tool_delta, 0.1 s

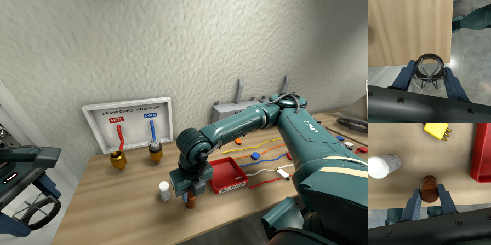R 21 395 207, 0 100 1, 90 -1 44, 32. L -292 280 115, 1 100 0, 0 0 -100, 53. Base. Head -27 32. Camera 458, 0 53 85, 100 0 0

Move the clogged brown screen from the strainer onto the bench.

R500500500500500500526 L500500499500500500494 B500500500 E500500
